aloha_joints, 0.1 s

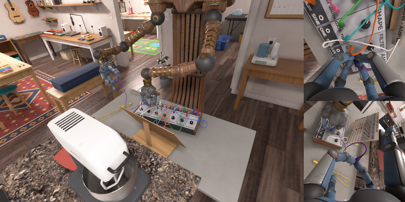R joints 74 55 -82 100 101 -70 33, 687 -263 301, 24 78 -57, 96 -29 1, 4, tips 0 -10 162, 122 0 175, 0 13 163, -116 0 177. L joints 21 71 -108 99 67 -76 -61, 571 -35 87, 0 0 -100, 81 58 0, 4, tips 0 11 177, 10 0 178, 0 -12 178, -14 0 178. Torso joints 429. Base. Camera 1362 640 879, -62 -51 -59, -58 81 -9
[0.374, 1.233, -1.888, 1.725, 1.172, -1.327, -1.066, 0.02, 0.000, 0.011, 0.177, 0.010, 0.000, 0.178, 0.000, -0.012, 0.178, -0.014, 0.000, 0.178, 1.294, 0.966, -1.423, 1.750, 1.765, -1.213, 0.570, 0.02, 0.000, -0.010, 0.162, 0.122, 0.000, 0.175, 0.000, 0.013, 0.163, -0.116, 0.000, 0.177, 0.429, 0.000, 0.000, 0.000]

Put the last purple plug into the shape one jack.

[0.370, 1.223, -1.895, 1.710, 1.165, -1.318, -1.071, 0.00, 0.000, -0.025, 0.147, -0.039, 0.000, 0.129, 0.000, 0.038, 0.129, 0.037, 0.000, 0.129, 1.291, 0.967, -1.422, 1.747, 1.766, -1.214, 0.570, 0.00, 0.000, 0.008, 0.146, 0.129, 0.000, 0.170, 0.001, -0.016, 0.135, -0.115, 0.000, 0.177, 0.428, 0.000, 0.000, 0.000]
